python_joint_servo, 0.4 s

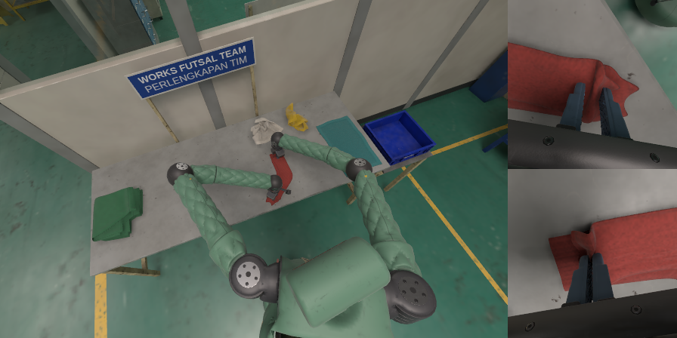R joints 75 0 -99 59 81 -75 -58, 862 204 825, 0 0 -100, -87 -50 0, 4. L joints 87 48 -123 122 67 -62 144, 568 203 825, 0 0 -100, -89 45 0, 20. Torso joints 775. Base. Camera 71 156 2160, 45 14 -88, 12 -99 -9
right.servo_j([1.308, -0.002, -1.726, 1.032, 1.413, -1.303, -1.013])
right.gripper.move(0.004)
left.servo_j([1.516, 0.839, -2.139, 2.137, 1.172, -1.088, 2.514])
left.gripper.move(0.020)
torso.move(0.775)
base.move(0.000, 0.000, 0.000)

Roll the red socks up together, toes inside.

right.servo_j([1.308, -0.003, -1.725, 1.030, 1.413, -1.305, -1.015])
right.gripper.move(0.058)
left.servo_j([1.516, 0.840, -2.140, 2.139, 1.167, -1.092, 2.518])
left.gripper.move(0.057)
